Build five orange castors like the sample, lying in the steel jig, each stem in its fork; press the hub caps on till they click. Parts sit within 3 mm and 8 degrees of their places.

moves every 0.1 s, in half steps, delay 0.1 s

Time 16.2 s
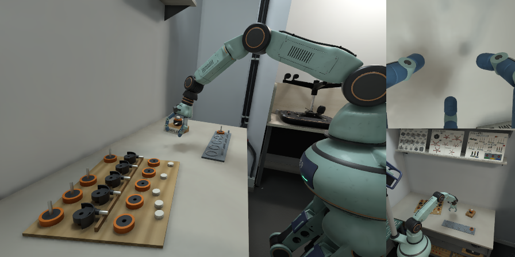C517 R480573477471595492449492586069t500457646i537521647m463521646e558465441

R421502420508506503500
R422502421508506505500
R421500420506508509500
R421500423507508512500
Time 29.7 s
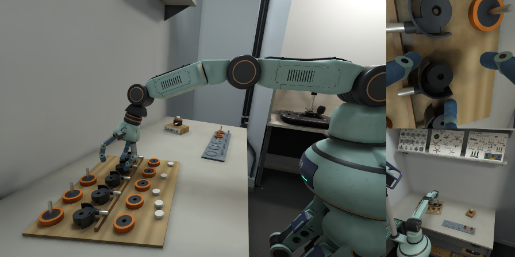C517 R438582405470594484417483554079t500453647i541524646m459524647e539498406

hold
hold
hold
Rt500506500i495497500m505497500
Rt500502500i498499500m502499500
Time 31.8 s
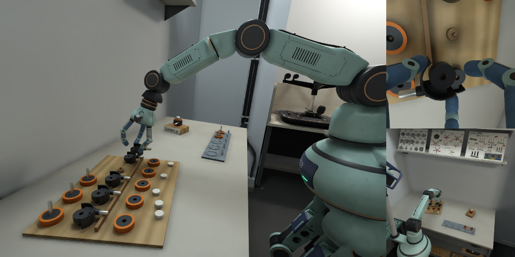C517 R453569422469594485419482556056t500461647i525515645m467521647e546465416

R574498584500504500500t500511498i495497499m511488497
R574498581498506499500t500514497i491495497m515486495
R574496581499506497500i492495497
R573496583501504498500t500512497i497498499m512486495
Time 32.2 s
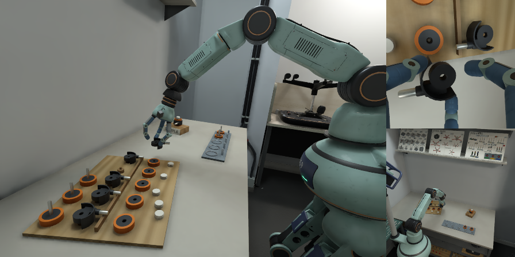C517 R469568440468594485421483559051t500462647i520512643m468521647e554456425

R574498581501504498500t500509498i503502501m508487497
R572498580501506498500t500506499i506504503m505489498
R573498583500506500500t500505499i507504503m503491499
R572498580498504499500t500504499i507504502m502493499
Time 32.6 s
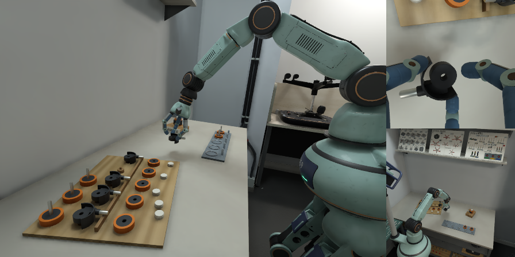C517 R485568458468594487423482562053t500461647i522513644m467521647e562450435

R574498581499504497500m503494499
R573498583501506498500t500506499i502501500m505493498
R574498581501506498500t500509498i496498499m510490497
R572498580500506500500t500512497i492495497m514488495
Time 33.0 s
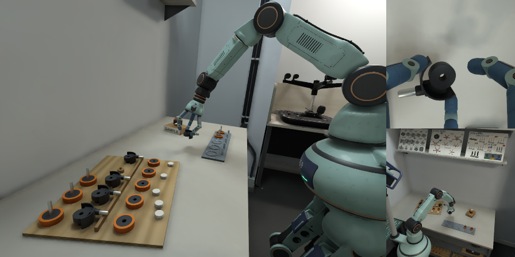C517 R501567476468594488426483565058t500461647i527516646m466520647e570448444

R572498580500504500500i492495497
R573498583501504498500i496497498m512488496
R573498583501506498500t500509498i501500501m508488497
R572498580500506500500t500508499i504502502m506489498
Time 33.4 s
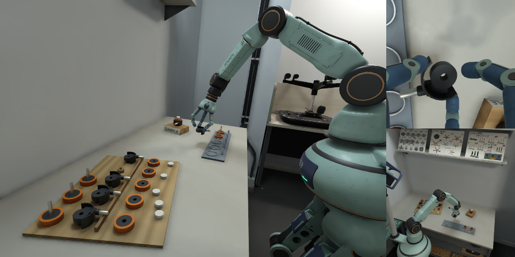C517 R517567494467594489428483567050t500462647i520511643m469521646e578448453

R572498580500504500500t500507499i505503502m504490499
R573500583501504498500t500506499i505503501m503491499
R572500580501506498500t500505499i504503501m503492499
R567502577
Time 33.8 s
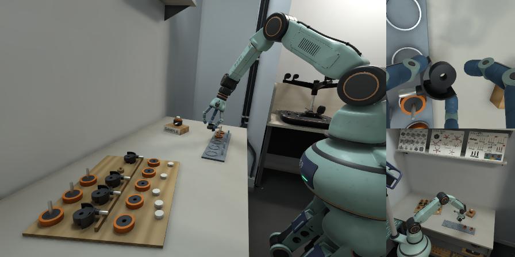C517 R534566513467594490431483570055t500461647i525514645m466520647e587451463

R560504570500504500500t500507498i499500500m507492498
R544508550t500509498i496498499m510490497
R526508529i495497498m511489496
R511504512t500509498
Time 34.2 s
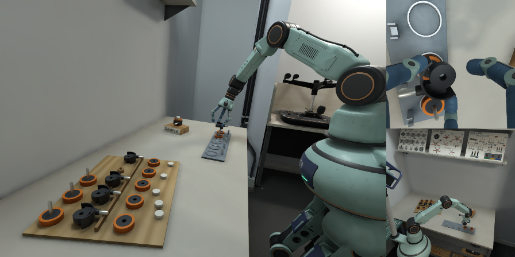C517 R545568526467594491432483572055t500461647i524514645m466520647e593455469

Ri499499500m509490497
Rt500508498i501501500m508490497
Ri502501501m507490498
R500502500t500507499i503501501m506491498
R503512499i502501501
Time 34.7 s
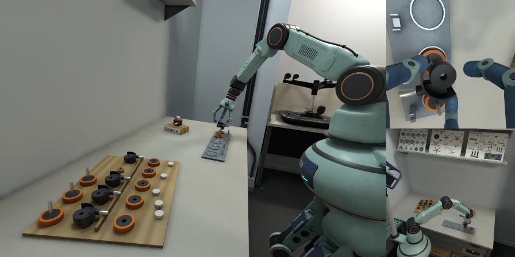C517 R546568527467594491432483572054t500461647i523513644m467520647e593456469

R506522502499502502500i501500500
R504528500t500508498
R502534501
R500538500
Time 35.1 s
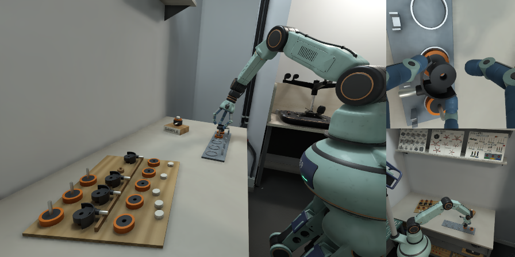C517 R547573527466594491433483572054t500461647i524514645m467520647e593459471

R500538500
R500532500
R500524500
R500512500i499500500m507490497
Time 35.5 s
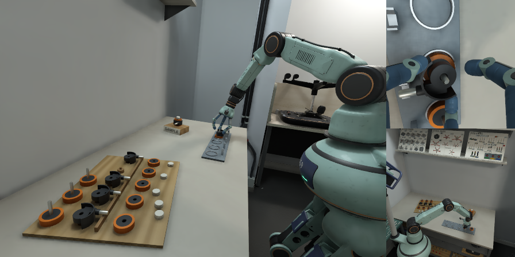C517 R547581527466594491433483572054t500461647i524514644m467521647e592464473

hold
hold
Rt500506499m506493499
R500498500t500502500m502497500
Rt500499500i501501500m499500500
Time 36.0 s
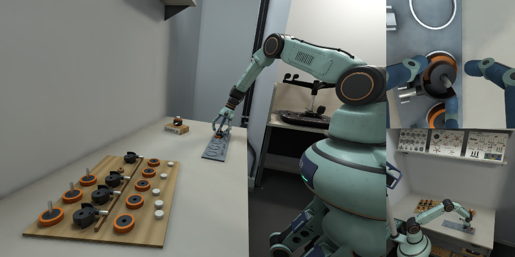C517 R547581527466594491433483572055t500461647i523513644m467521647e592464473

R500498500t500497500i504502500m497501500
R500494500t500495500i505503501m496502500
R500486500t500490499i514508501m491504499
R500474500t500494500i514508502m494502500
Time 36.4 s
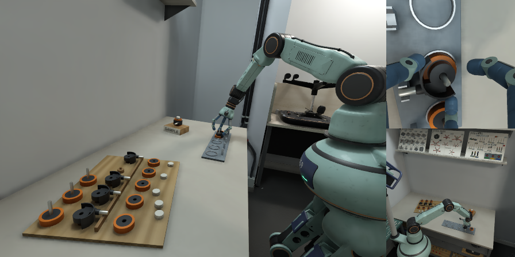C517 R547580527466594491433483572063t500457647i527516645m463522647e592464473

R500468500m497501500
R500478500t500501500
Ri503502500
R500500500498500499500
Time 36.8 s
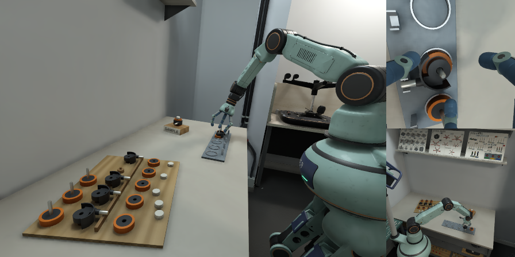C517 R547575527466594491433483572078t500452647i540523647m459524647e593460471

hold
hold
R500486500t500505500i496497500m504497500
R494474494
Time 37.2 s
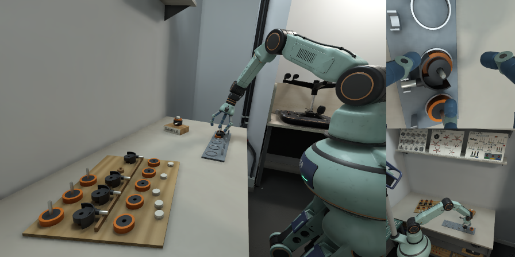C517 R547574527467594491433483573078t500454647i541523646m460523647e593460471

R472472473t500505500i496498500m504497500
R446478451500502500500i497498500m504498500
R429488433500506500500t500507499i491495499m509495498
R424494427500508500500t500503499i497498499m504498499
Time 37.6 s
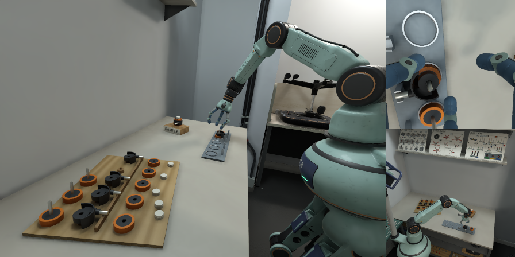C517 R537570517466594491435483574065t500459646i535520646m465520647e587453464

R422498426500508500500t500499500i501501500m499501500
R422500426500508500500
R420500425500510500500
R422502426500510500500
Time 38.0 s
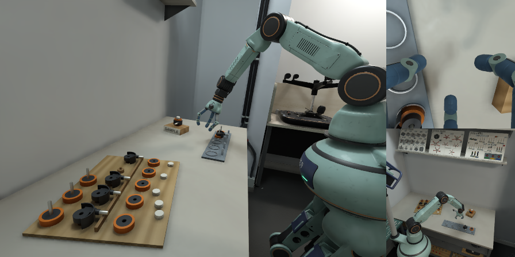C517 R519569500466594494440483578066t500459646i535521646m465520646e578450455

R422502426500508500500
R422500426500508500500
R422500426500510500500
R420502425500510500500
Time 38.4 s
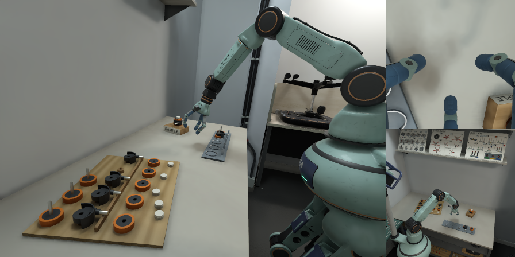C517 R502570484466594497446484582067t500459646i536521646m465520646e569450445

R421502427502508501500
R421502427501508503500
R420502425499508502500
R422502426500508500500
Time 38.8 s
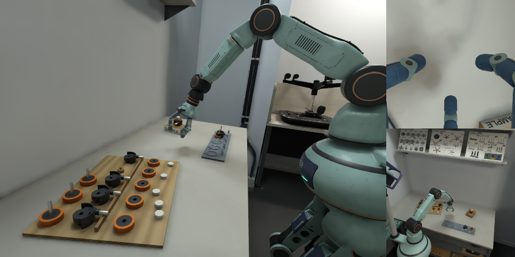C517 R484570467466594499451483586067t500459646i536521646m465520646e560453435

R422500426500510500500
R422500426500510500500
R422502426500508500500
R420502425501508503500
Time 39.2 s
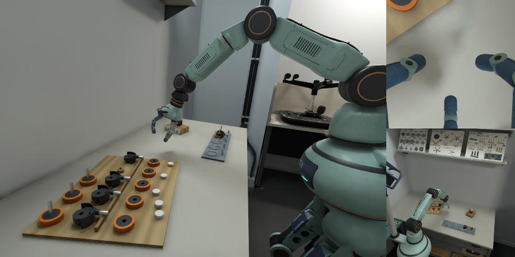C517 R467570451467594502457483589067t500459646i536521646m465520646e552459425

R422502426501510503500
R422502426500510500500
R424502429500508500500
R433502438500506500500
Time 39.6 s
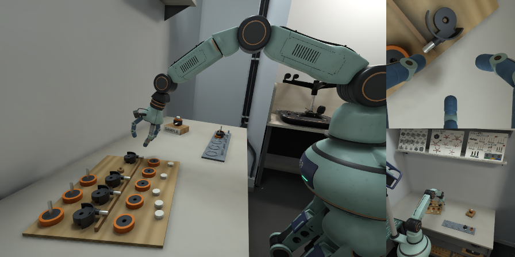C517 R449571435467594504464483592067t500459646i536521646m465520646e545470415

R453502455499506502500
R471502472501504503500
R487500487
R496500495
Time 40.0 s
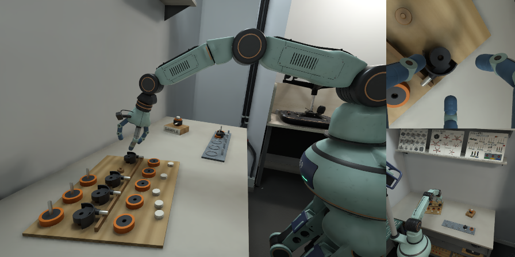C517 R442571428467594505466483593067t500459646i536521646m465520646e542478411

R499498502
hold
hold
R500500500
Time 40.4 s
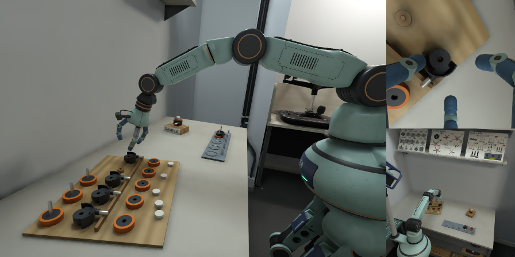C517 R442571428466594505466483593067t500459646i536521646m465520646e542478411

R497504501
R494512501
R487524501
R479538503
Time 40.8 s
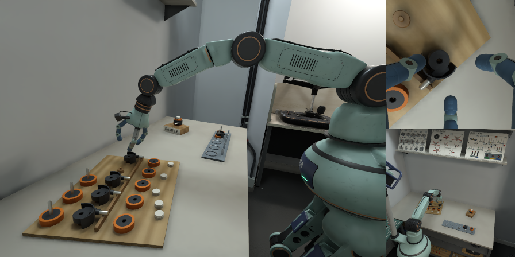C517 R441573428466594505466483593067t500459646i536521646m465520646e541482411

R479544503
R486542503
R492534502
R497526501
